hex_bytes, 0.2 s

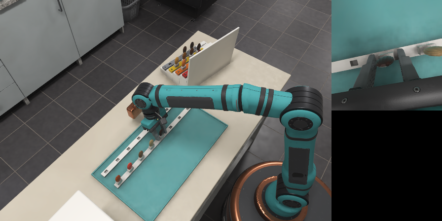R -17 1057 627, 27 94 -21, -62 0 -78, 38. Base. Camera 1096, 0 81 58, 100 0 0

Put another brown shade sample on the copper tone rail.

8047FB8107F57EF7FCD3E800800800
